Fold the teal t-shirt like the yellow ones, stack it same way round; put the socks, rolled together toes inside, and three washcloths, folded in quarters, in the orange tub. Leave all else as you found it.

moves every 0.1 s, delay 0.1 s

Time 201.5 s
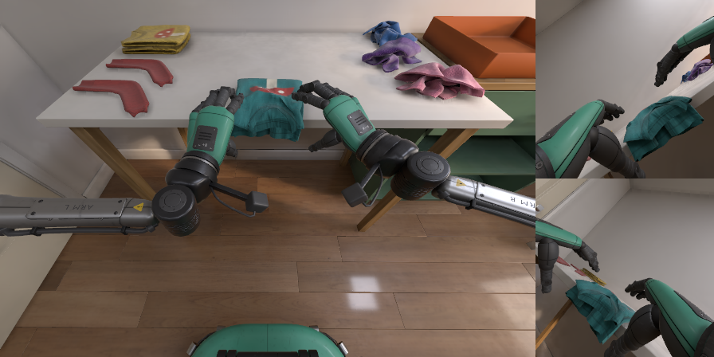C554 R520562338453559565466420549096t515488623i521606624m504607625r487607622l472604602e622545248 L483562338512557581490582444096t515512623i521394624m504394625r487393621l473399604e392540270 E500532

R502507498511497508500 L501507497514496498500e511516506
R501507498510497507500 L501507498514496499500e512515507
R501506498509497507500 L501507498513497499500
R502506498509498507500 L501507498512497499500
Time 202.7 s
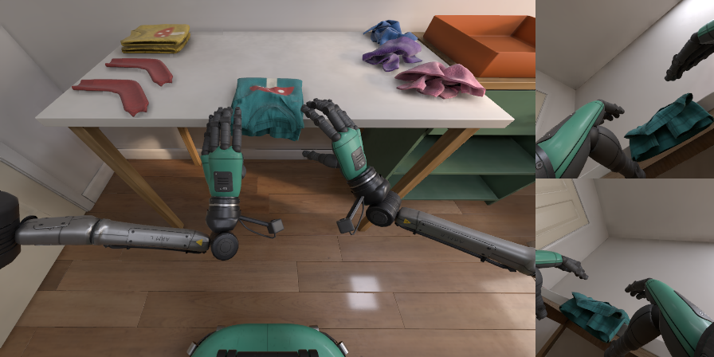C554 R522568336435518574488402513096t515488623i521606624m504607625r487607622l472604602e617558247 L483568335501509600500600491096t515512623i521394624m504394625r487393621l473399604e405555276 E500532

hold
L500500500
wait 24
R499501502 L500501502
R497502505 L500502505
R495504508 L500503507e504499504
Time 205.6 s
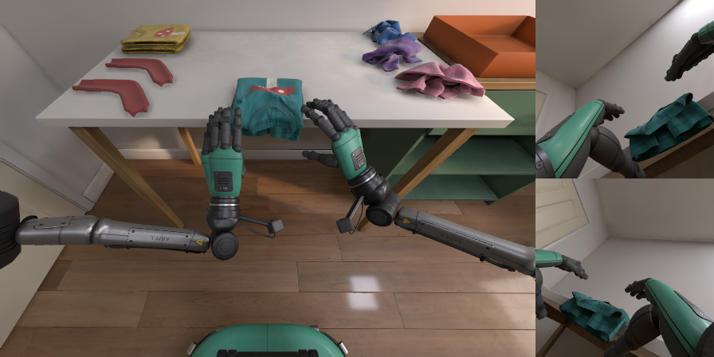C554 R522568337435518574488402513096t515488623i521606624m504607625r487607622l472604602e616558247 L483568336501509600500600491096t515512623i521394624m504394625r487393621l473399604e405555276 E500532

R494504509 L501504508e505499504
R494504509 L501503509e505500503
R494502510 L500503510
R493502511 L500502511
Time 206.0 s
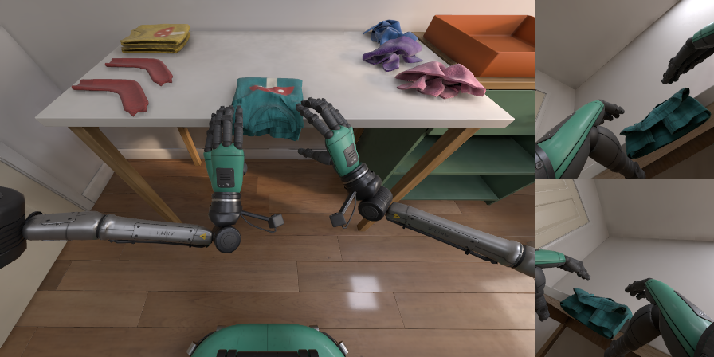C554 R520570340435518574488402513096t515488623i521606624m504607625r487607622l472604602e614561250 L484570339501509600500600491096t515512623i521394624m504394625r487393621l473399604e407555277 E500532

R492501513 L500501513
R491500515501500501500 L500500515
R491499516 L500499517
R491499514500500500500 L501499515
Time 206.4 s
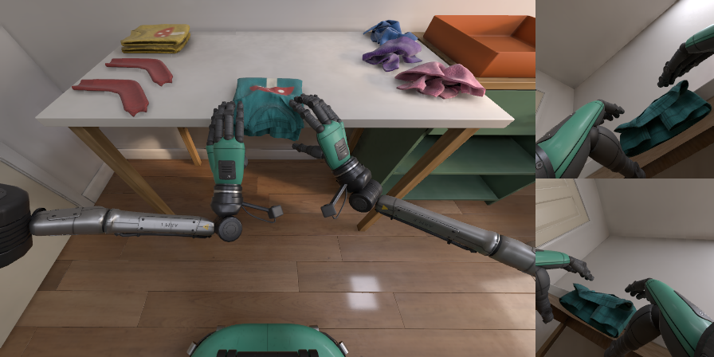C554 R517571345435518574488402513096t515488623i521606624m504607625r487607622l472604602e610564254 L483570344501509600500600491096t515512623i521394624m504394625r487393621l473399604e408555278 E500532

R493499510 L500498511
R497495505 L500494506
R499491501 L500490502e499493503
R500487500 L500487500
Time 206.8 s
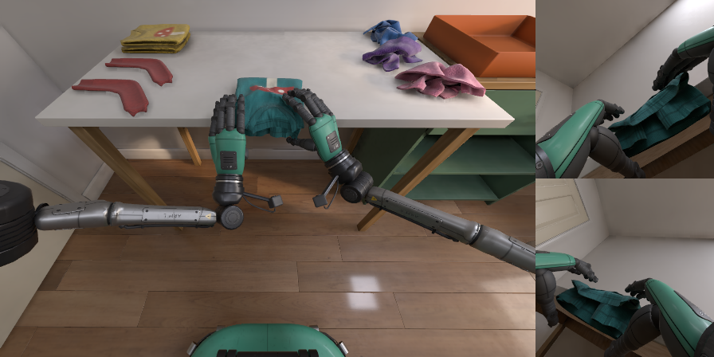C554 R514570351435517574489401513096t515488623i521606624m504607625r487607622l472604602e606565258 L484569350501509600500600491096t515512623i521394624m504394625r487393621l473399604e409555279 E500532

R501486499 L500487499
R501488496 L500489496
R500492493 L500492493
R500495492 L500494491
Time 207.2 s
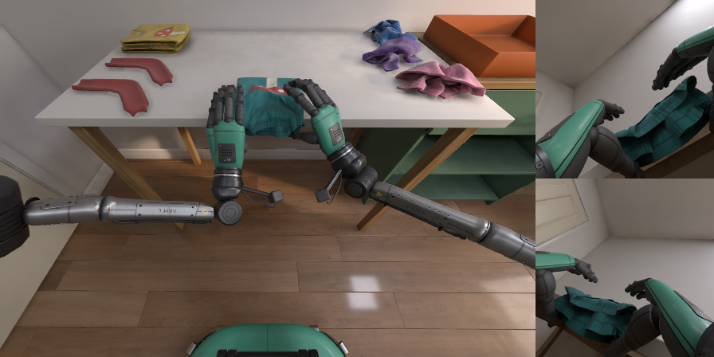C554 R514565351435517574489401513096t515488623i521606624m504607625r487607622l472604602e608563257 L484565350501509600500600491096t515512623i521394624m504394625r487393621l473399604e407552279 E500532

R500496492 L500496491
R500497494 L500499494
hold
hold
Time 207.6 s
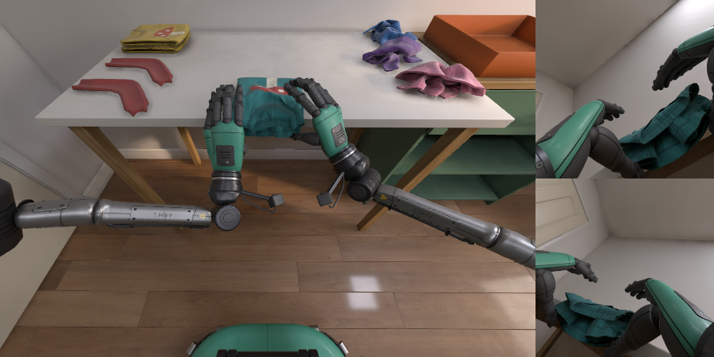C554 R514563347435517574489401513096t515488623i521606624m504607625r487607622l472604602e609563255 L484563346501509600500600491096t515512623i521394624m504394625r487393621l473399604e406552278 E500532

R500500500 L500499500
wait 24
R500500499t500506501i500496501m500498500r500498500l500499501 L500500498t500494502i500502501m500501500r500502500l499503502
R500500498t500511501i500488501m500492500r500493500l501495503 Lt500489501i500507501m500507500r500508500l500507504
R500499497t500515501i500484501m500488500r500488500l501491505 L500499497t500485501i500511501m500511500r500513500l500511505
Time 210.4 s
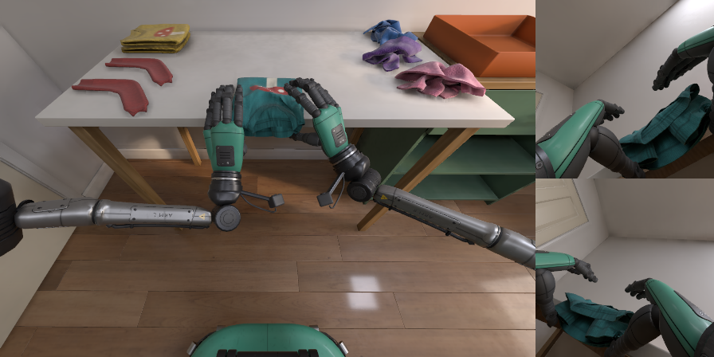C554 R514563347435517574489401513096t515489623i521605624m504606625r487607622l472604602e610563255 L484563346501509600500600491096t515511623i521394624m504394625r487394621l473400604e406552278 E500532

R500499496t500513500i500486500m500488500r500489500 L500499497i500513500m500511500r500513500l500511503
R500499496t500513500i500487500m500488500r500489500l500491504 L499499496t500490500i500512500m500512500r500513500l500511502
R501500496t500512500i500494500m500488500r500489500l500490503 L500499496t500488500i500512500m500512500r500513500l500505500
R501499496t500507500i500494500m500488500r500489500l500490502 L500499496t500494500i500511500m500512500r500511500l500504500
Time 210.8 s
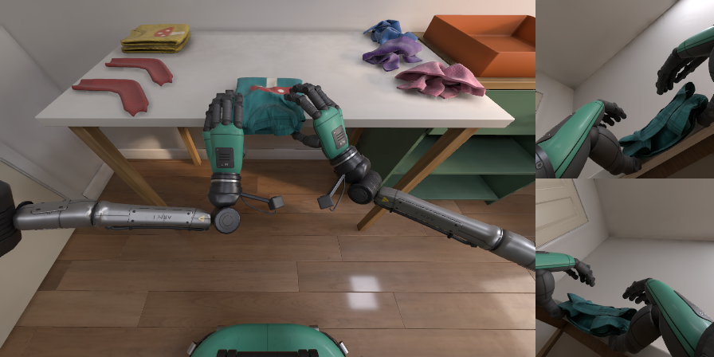C554 R514563346435517574489401513072t515504624i521588625m504594625r488594622l472596607e610563254 L484563345501509600500600491075t515497624i521408625m504406625r488407621l473412609e406552278 E500532

R500499496t500505500i500498500m501500500r500491500l500491501 L500499496t500496500i500505500m500505500r500505500
R500499496t501514499i500491500m500499500r500493500l500494500 L500499497t500497500i500504500m500505500r500503500
R500499496t500501500i500498500m500497500r500497500l500497500 L500499497m500501500r500504500l500504500
R500498496t501507499i500495500m500494500r500495500l500495500 L500498496t500488498i500507499m500503499r500505500
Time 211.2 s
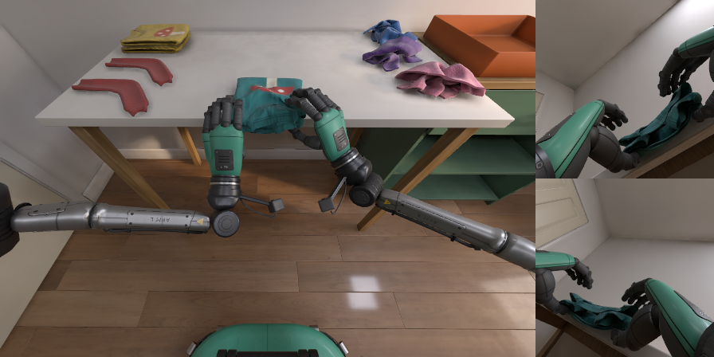C554 R514563344435517574489401513054t515514624i521581625m504584625r488582622l472583609e611562253 L484562344501509600500600491056t515489625i521419625m504417626r488419621l473418609e405552277 E500532

R501498497499500500500t500494500i500502500r500500499l500501500 L499498496t500500499i500501500m500501500r500501500l500500499
R501498497r500501500l500501500 L499498497t500501500i500499500m500501500r500498500l500497500e501497502
R501498496 L500498498l500497500
R501498497 L501497498
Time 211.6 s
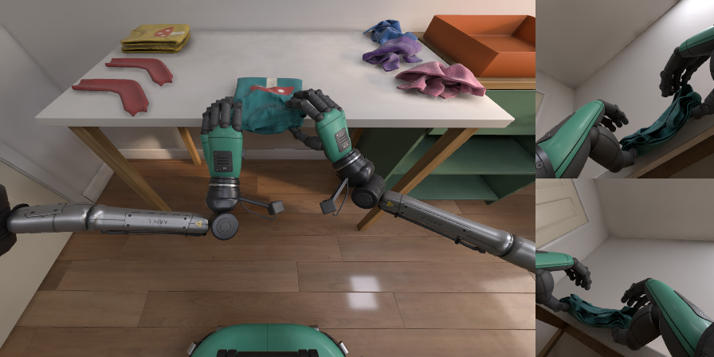C554 R514562343435517574489402513045t515518624i521578625m504580625r488578621l472580609e612562252 L483562342501509600500600491046t515483624i521423625m504420625r488422621l473420609e405551277 E500532

R500497498 L500497497
R500497498
R500498498 L500498498
hold
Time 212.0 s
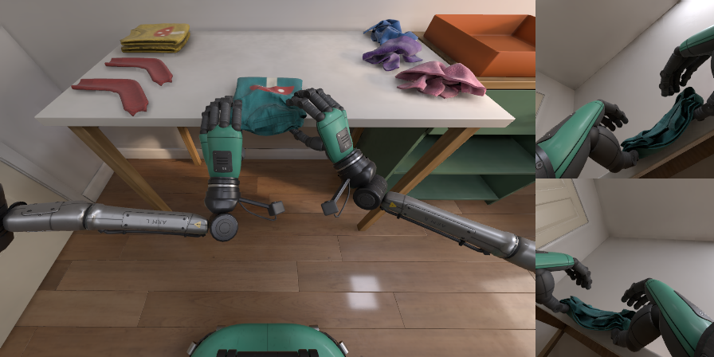C554 R514561342435518574489402513050t515514624i521579625m504579625r488580622l472582609e612561252 L483561341501509600500600491050t515486624i521421625m504420625r488420621l472418609e404551277 E500532

hold
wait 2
R500499501 L500499502
R500499503 L500499504500499499500
R499499506 L500499505
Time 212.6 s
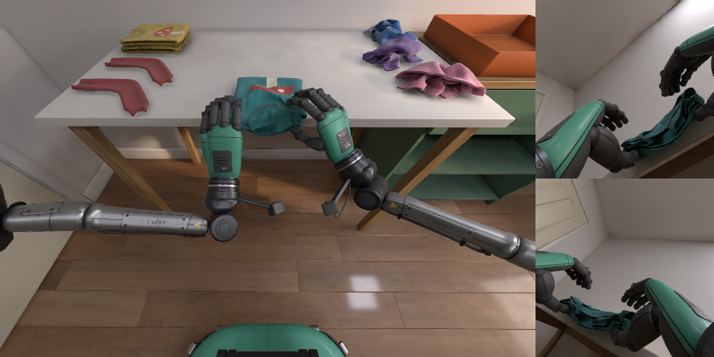C554 R514561342435518574489402513050t515514624i521579625m504579625r488580622l472582609e612561252 L484560341501509600500600491050t515486624i521421625m504420625r488420621l472418609e404551277 E500532

R499499507 L500499506
R499498506501500500500 L500499507
R499498506 L500499506
R499498506 L500499505
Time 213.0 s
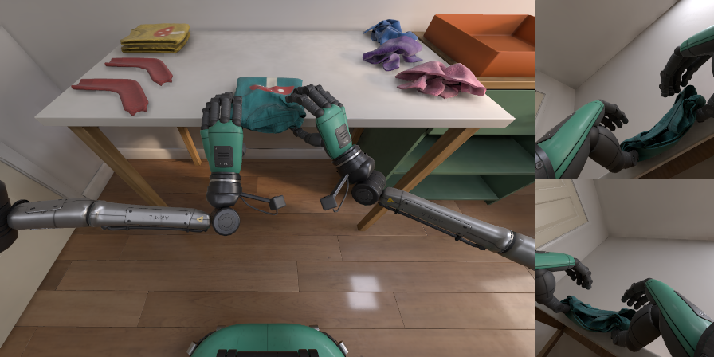C554 R514561344435517574489402513050t515514624i521579625m504579625r488580622l472582609e611562253 L484560344500509600501600491050t515486624i521421625m504420625r488420621l472418609e405551278 E500532

R499499505 L500499504
L500499503
L500499501
hold
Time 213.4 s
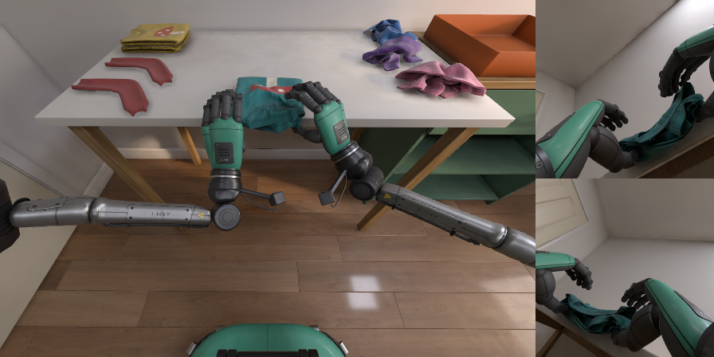C554 R514560346435517574489401513050t515514624i521579625m504579625r488580622l472582609e610562255 L483560346500509600501600491050t515486624i521421625m504420625r488420621l472418609e406551278 E500532

hold
Rt500501500r500499500 Lt500499500l500501500
R500500500t500505500i500495500m500495500r500495500l500496500 L500500500t500494500i500505500m500505500r500505500l500505500
R500501500 L500501500
R500502500t500505500i500495500m500495500r500495500l500496500 L500502500i500505500m500505500r500505500l500505500
Rt500504500i500496500m500495500r500494500l500496500 L500502499t500496500i500505500m500505500r500505500l500505500
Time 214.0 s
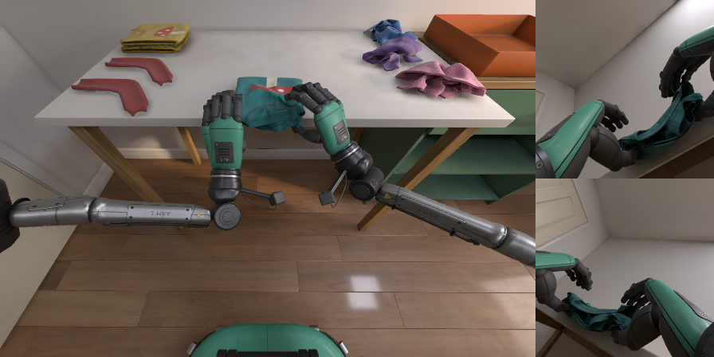C554 R514560346435517574489401513045t515517624i521577625m504577625r488577622l472580609e610562255 L483560346500509600501600491045t515483624i521423625m504422625r488422621l472421609e406551278 E500532

R500501500i500496500m500495500r500494500l500496500 L500502499t500496500i500505500m500505500r500505500l500505500
R500502500t500503500i500496500m500495500r500494500l500496500 L500502500i500505500m500505500r500505500l500505500
Rt500503500i500496500m500495500r500494500l500495500 L500502500t500496500i500505500m500505500r500505500l500505500
R500502500t500503500i500496500m500495500r500494500l500495500 Lt500496500i500505500m500505500r500505500l500505500
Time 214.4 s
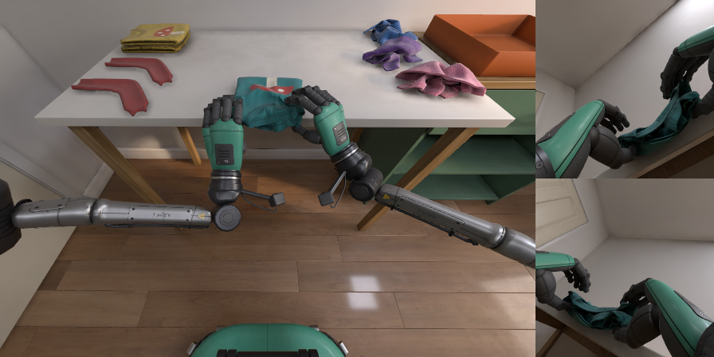C554 R514561346435517574489401513034t515521624i521571625m504570625r488570622l472574609e610562255 L483561346500509600501600491033t515478624i521430625m504429625r488429621l472428609e406551278 E500532

R500502500t499504500i500496500m500495500r500494500l500495500 L500501500t500496500i500505500m500505500r500505500l500505500
R500502499i500496500m500495500r500494500l500495500 L500502500501500501500t500495500i500505500m500505500r500505500l500505500
R500502499t500504500i500496500m500495500r500494500l500494500 Lt500495500i500505500m500505500r500505500l500505500
R500502500t500504500i500496500m500495500r500494500l500494500 L500501500t500495500i500505500m500505500r500505500l500505500
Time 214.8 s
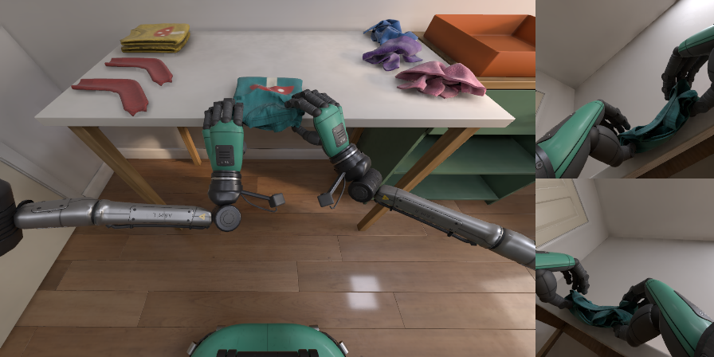C554 R514562346435517574489401513025t515525624i521566625m504564625r488562622l472568609e610563255 L483562346500508600500600492023t515473625i521436625m504436625r488436621l472434609e406552278 E500532

Rt500504500i500496500m500495500r500494500l500494500 L500502500t500495500i500505500m500505500r500505500l500505500
R500501500t500504500i500496500m500495500r500494500l500494500 Lt500495500i500505500m500505500r500505500l500505500
R500502500t500505500i500495500m500495500r500494499l500494500 L500502500t500495500i500505500m500505500r500505500l500505500
Rt500505500i500495500m500495500r500494499l501494500 Lt500495500i500505500m500505500r500505500l500505500
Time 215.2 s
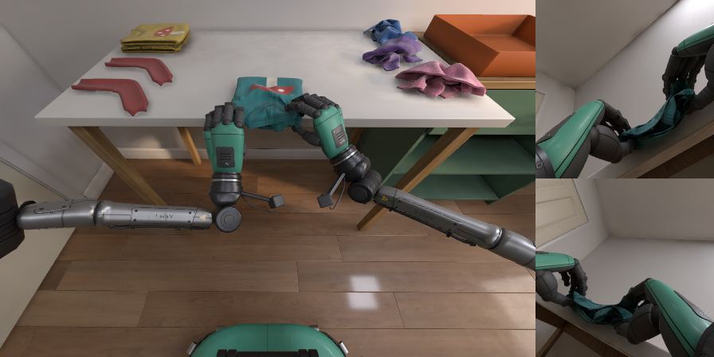C554 R514563347435517574489401513015t515529624i521561625m504558625r488555622l472560609e610563255 L483563346500508600500600492011t515468625i521442625m504442626r488442622l472440609e406552278 E500532

Rt500505500i500495500m500495500r500494500l501494500 Lt500494500i500506500m500506500r500505500l501505500
Rt500506500i500495500m500494500l500494500 L500500499t500493499i500507499m500506499r500505500l501505500
Rt500507500i500494500m500494500r500497500l500494500 Lt500492499i500508498m500507499r500505500l500505500
Rt500508499i500493499m500494499 Lt500495499m500507499r500505500l500505500
